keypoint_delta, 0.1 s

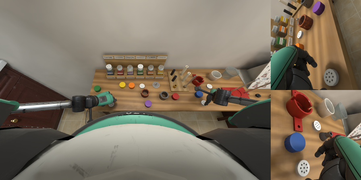R 489 579 207, 19 97 -17, 64 1 77, 33, tips 15 14 124, 15 80 126, 6 44 74, -10 40 66, -22 39 59. L -172 582 197, -11 96 26, -94 -1 -34, 33, tips 15 -14 124, 15 -79 126, 6 -44 74, -10 -40 66, -21 -39 59. Base. Head 0 63. Camera 1434, 0 90 44, 100 0 0

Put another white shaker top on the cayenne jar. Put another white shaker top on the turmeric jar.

R504516500502500503496500497t499500500i500499500m501500500r500500500l500500500 L500523500t500500500i500500500m500500500r500499499l500500500 B500500500
